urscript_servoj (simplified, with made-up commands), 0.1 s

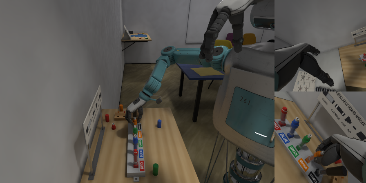R joints 54 82 -73 117 38 -53 70, 440 -412 919, -1 0 -100, 96 -26 -1, 17, tips 15 30 124, 24 61 125, 7 62 126. L joints 123 7 -60 75 72 -115 61, 472 27 1383, 0 0 -100, -100 0 0, 96, tips 15 12 123, 21 -106 124, 4 -106 125. Torso joints 350. Base. Camera 834 252 1465, -48 -77 -43, -85 53 -1
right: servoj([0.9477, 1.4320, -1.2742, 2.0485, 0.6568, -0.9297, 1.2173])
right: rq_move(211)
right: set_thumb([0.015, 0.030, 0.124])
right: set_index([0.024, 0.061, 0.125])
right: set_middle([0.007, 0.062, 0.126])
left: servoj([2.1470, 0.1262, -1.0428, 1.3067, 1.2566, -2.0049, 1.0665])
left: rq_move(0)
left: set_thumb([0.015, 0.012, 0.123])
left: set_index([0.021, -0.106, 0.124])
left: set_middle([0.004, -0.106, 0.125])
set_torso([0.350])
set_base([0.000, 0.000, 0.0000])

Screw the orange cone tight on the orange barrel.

right: servoj([1.0362, 1.3140, -1.3391, 2.0654, 0.5821, -1.3047, 1.6441])
right: rq_move(251)
right: set_thumb([0.017, 0.045, 0.120])
right: set_index([0.023, 0.054, 0.123])
right: set_middle([0.006, 0.054, 0.123])
left: servoj([2.1470, 0.1262, -1.0428, 1.3058, 1.2565, -2.0045, 1.0659])
set_base([0.000, 0.000, -0.0004])
